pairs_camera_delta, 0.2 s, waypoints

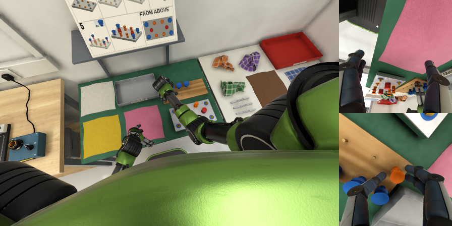R -19 -118 1001, -5 43 90, -56 73 -38, 39, tips 0 -29 145, 12 28 147, -12 28 146. L -149 137 856, 28 15 95, -58 -76 29, 126, tips 0 75 145, 12 -74 147, -12 -74 147. Base. Head -15 69. Camera 1730, 0 -36 -93

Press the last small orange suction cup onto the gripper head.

R: position x=-1 y=+0 z=+0 grip=-2 thumb thumb_x=+0 thumb_y=+2 thumb_z=+0 index index_x=+0 index_y=-3 index_z=+0 middle middle_x=+0 middle_y=-2 middle_z=+0 | L: position x=+0 y=+0 z=+0 | base forward=+0 left=+0 turn_left=+0.0
